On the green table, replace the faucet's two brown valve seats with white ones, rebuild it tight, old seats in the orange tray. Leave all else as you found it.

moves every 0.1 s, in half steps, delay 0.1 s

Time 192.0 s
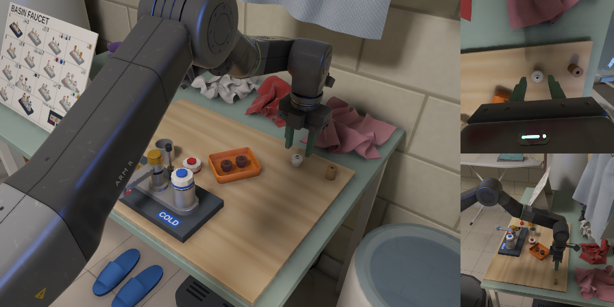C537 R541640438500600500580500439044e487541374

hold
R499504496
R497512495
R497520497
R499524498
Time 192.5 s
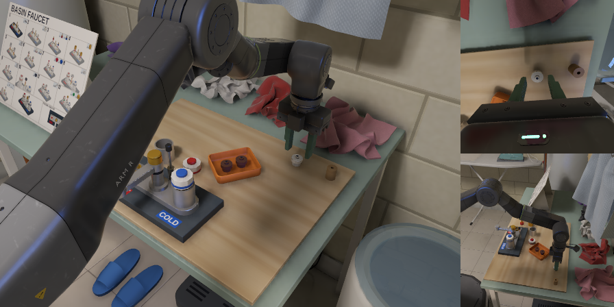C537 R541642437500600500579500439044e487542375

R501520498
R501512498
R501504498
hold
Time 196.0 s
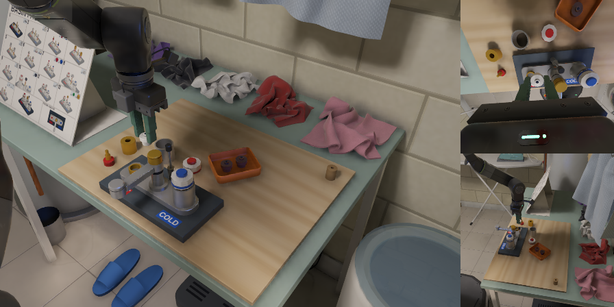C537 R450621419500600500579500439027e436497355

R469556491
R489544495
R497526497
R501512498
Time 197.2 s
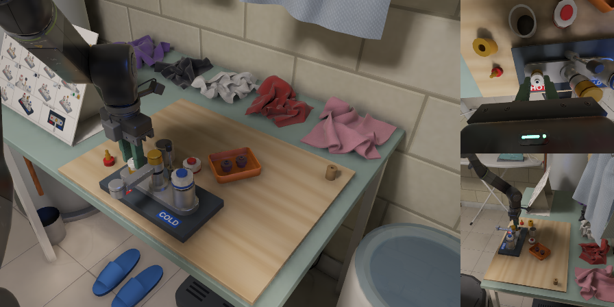C537 R446635418500600500579501439027e433504362

hold
hold
R501502498
R501508498
R501510498
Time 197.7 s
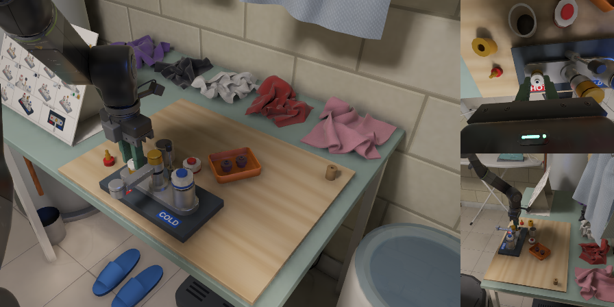C537 R446636418500600500579501439027e433504362

R502508501
hold
R501500498
hold
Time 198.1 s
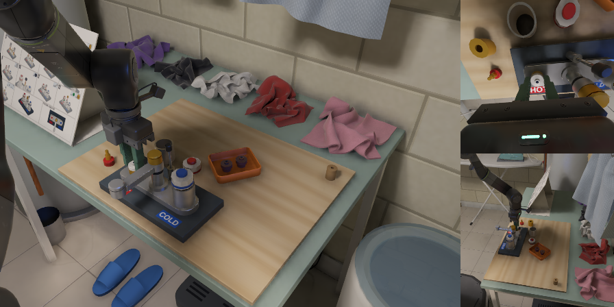C537 R446637418500600500579501439027e433505363

hold
R501500498500500500511
hold
hold
hold
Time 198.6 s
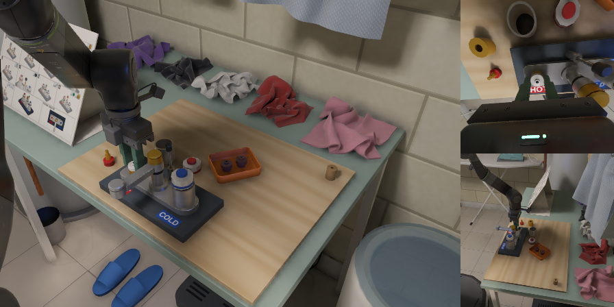C537 R446637418500600500579500439038e433505363

R502496499
R502486499
R500476500
R495468503
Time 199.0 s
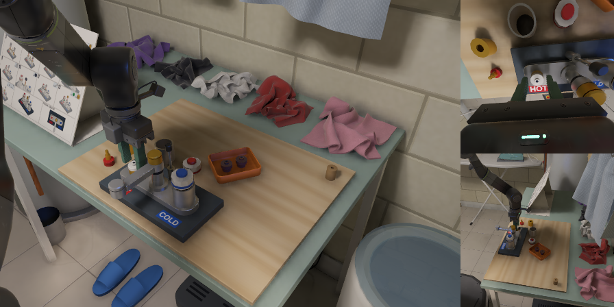C537 R446635418500600500579500439038e433504362

R487464509500500500505
R468478526
R448494543
R437510553
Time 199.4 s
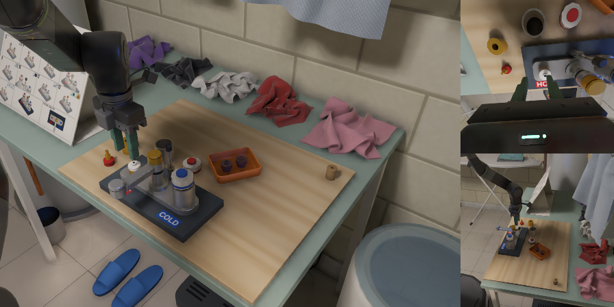C537 R439630424500600500579500439043e430504361

R436518555
R445520547
R458518536
R473514521
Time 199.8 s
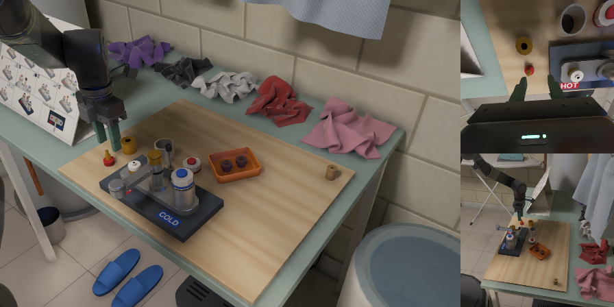C537 R427635434500600500579500439043e423511368

R487512511
R495506505
hold
hold
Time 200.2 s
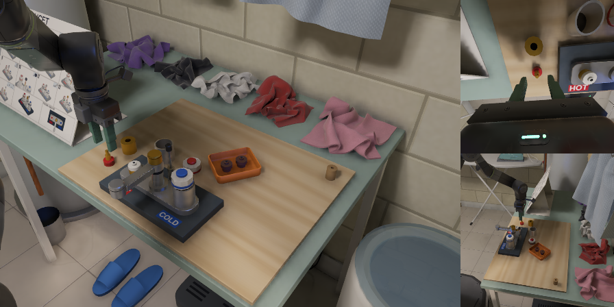C537 R425636436500600500579500439043e422513369

hold
R501508498501500498500
R501518496
R501532496
R501542498
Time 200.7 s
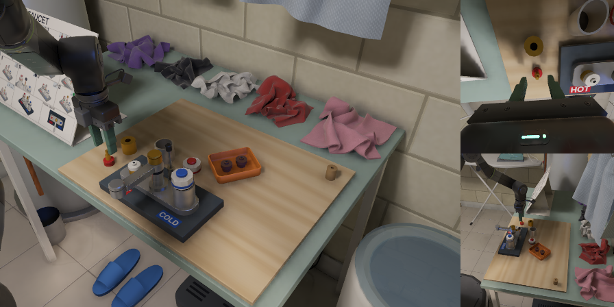C537 R425640436501600500579500439043e421515371

R501542498
R501532498
R501522498
R501514498
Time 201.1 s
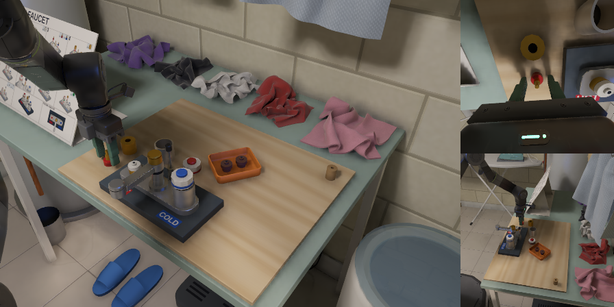C537 R425648436501600500579500439043e421520374

R501506498
R501502498
R501500498500500500478
hold
hold
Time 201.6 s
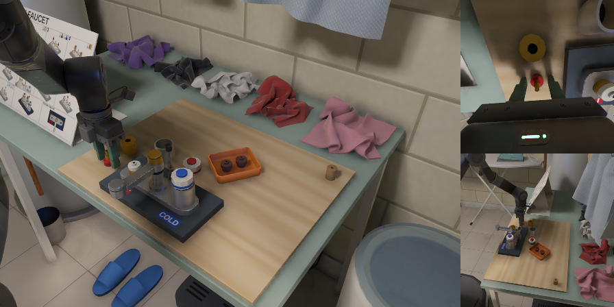C537 R425649436501600500579500439043e420521375

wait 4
R501498498500500500492
hold
hold
R501486498
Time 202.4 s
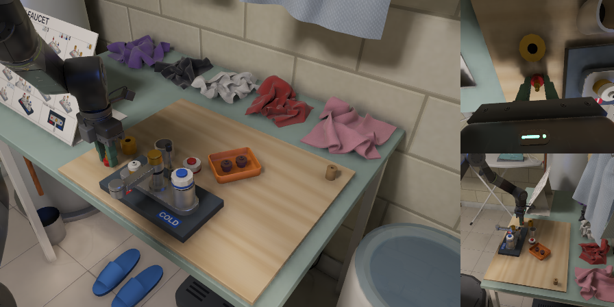C537 R425649436501600500579499439026e420521375

R503474497
R511458491
R523446479
R540442464
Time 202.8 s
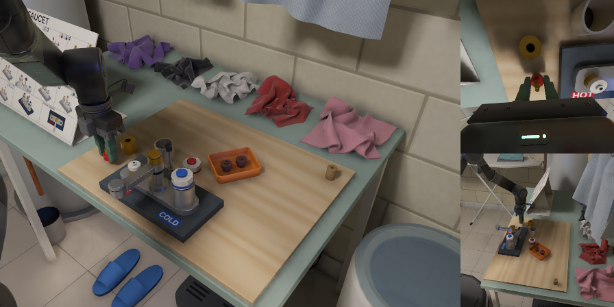C537 R428640433501600500580500439026e422514371

R556442451
R563448447
R561458447
R553472453
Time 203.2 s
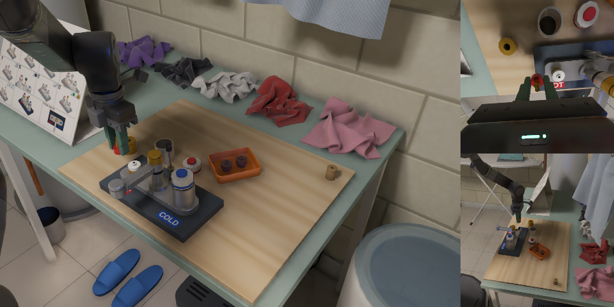C537 R440630423500600500579500439026e430503361

R542486462
R525500478
R512510489
hold
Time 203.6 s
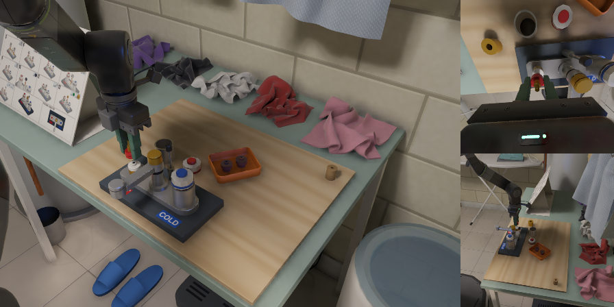C537 R446630418501600500579500439026e433501359

hold
hold
R502506499
R502512499
R501516498
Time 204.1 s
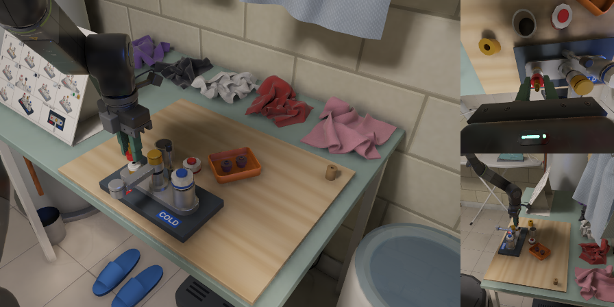C537 R446631418501600500579499439026e433502360

R501518498
R501516498
R501512498
hold
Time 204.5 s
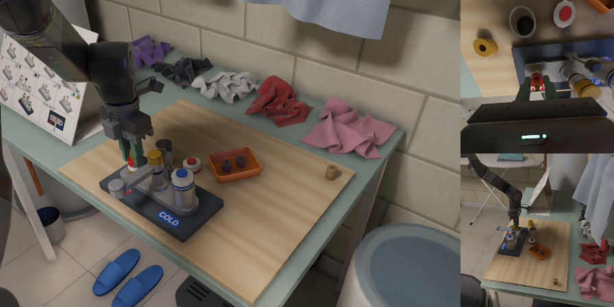C537 R446635418501600500579499439026e433504362

hold
R501500498500500500511
hold
hold
hold
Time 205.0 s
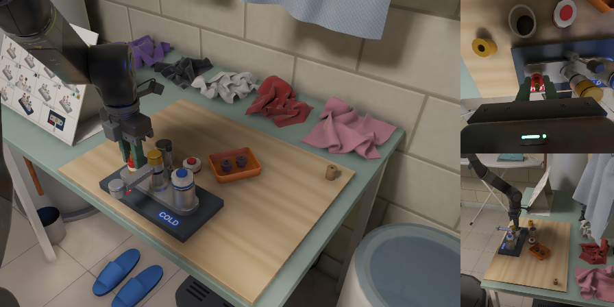C537 R446635418501600500579499439037e433504362

R501496498
R501486498
R500474500
R499454502502496501500
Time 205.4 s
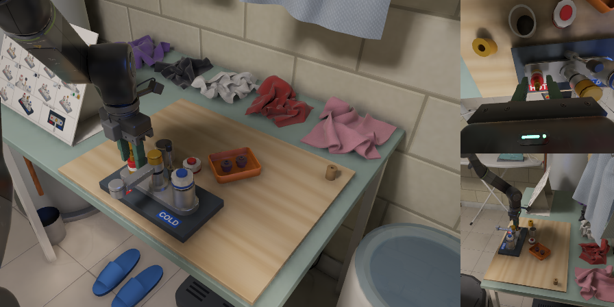C537 R446633418501600500579499439037e433502360

R497440510500494500516
R492450529500492500500
R483474551499490502500
R476506570499488502500
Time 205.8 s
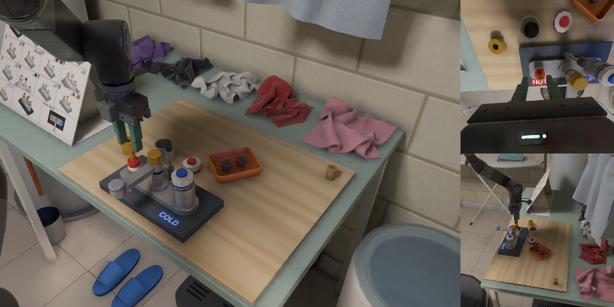C537 R445623423500600500582500443037e433500358

R471528581500486500500
R470542583500486500500
R474546576502486501500
R479544560502488501500
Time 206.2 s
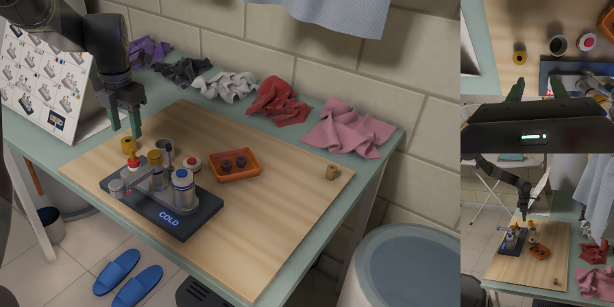C537 R438630440500600499588500452053e429514371

R483538543502490501500
R491530524502494501500
R497520510502496501500
R499510502
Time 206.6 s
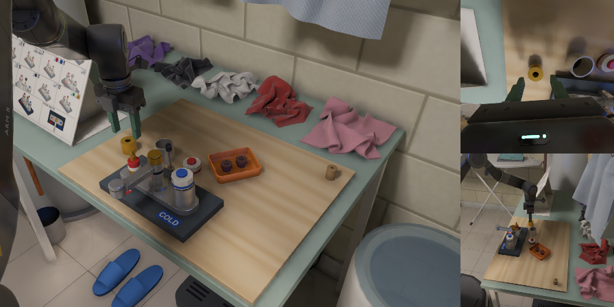C537 R435638449500600500591500458053e427521376

hold
hold
hold
R501508498
R501520498
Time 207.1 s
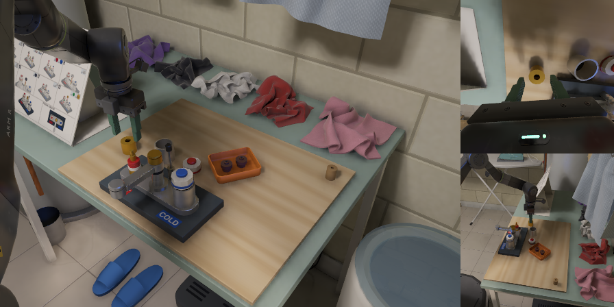C537 R435639449500600500591500458053e427522377

R501532498
R501536498
R501530498
R501518498
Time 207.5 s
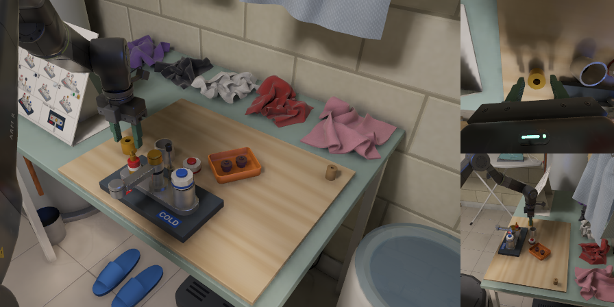C537 R435646449500600500591500458053e427526380

R501508496
hold
hold
R501498498500500500468
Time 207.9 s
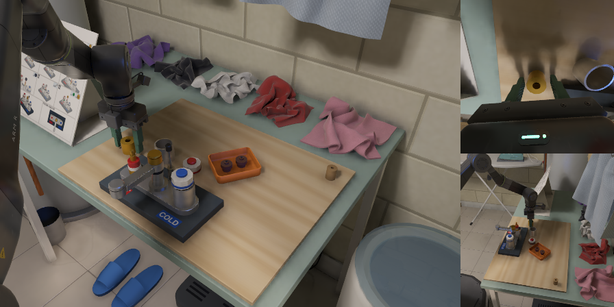C537 R435648449500600500591500458053e427527380

hold
hold
hold
hold
hold
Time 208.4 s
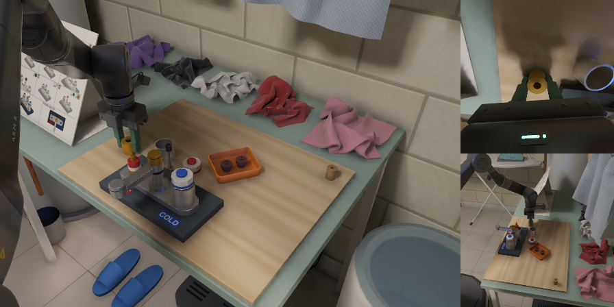C537 R435648449500600500591500458037e427527380

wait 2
R501486498
R501472496500498500500
R503452490500490500500
R506438481500480500500
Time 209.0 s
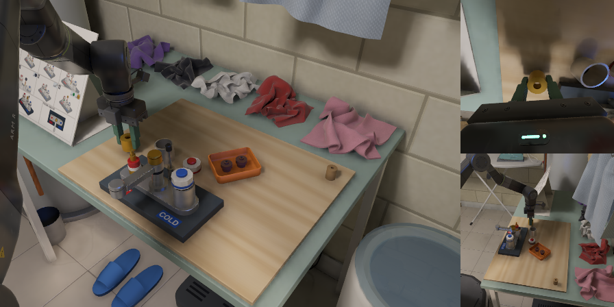C537 R435643448500600500592500461037e427523378

R511434468500470500500
R517438455500466500500
R519444447500464500500
R518448443500464500500
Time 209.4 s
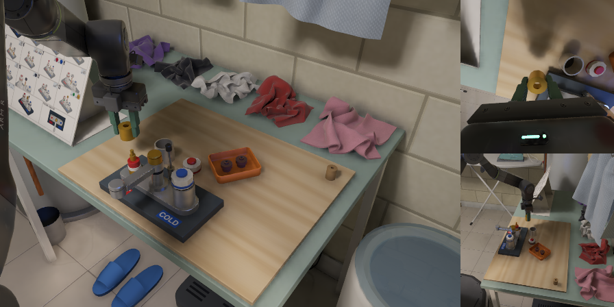C537 R439629440500600501599500485037e430511369

R519452441498464499500
R521456440498464499500
R524458438500464500500
R523464440500466500500
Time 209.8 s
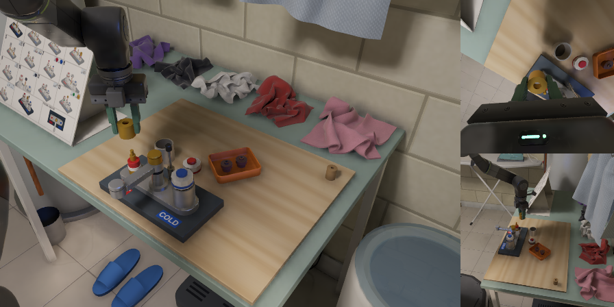C537 R443620427500600500599500513037e432500358

R519478447500472500500
R514496458498478499500
R509520476498486499500
R505538491500492500500
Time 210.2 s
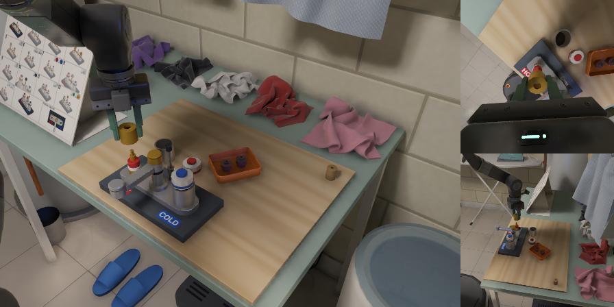C537 R446619418500600500596500529037e434496353

R502536499
R501522498
R501508498
R501502498
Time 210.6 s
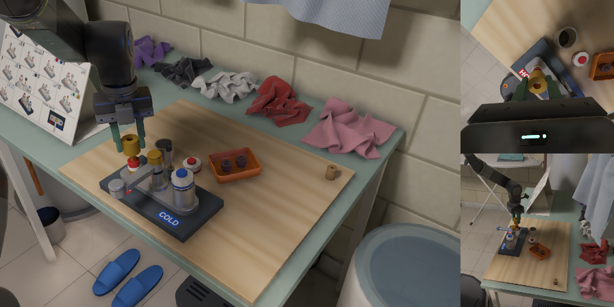C537 R446625418500600500595500531037e434498356

hold
hold
R501510498
R501520498
R501524498
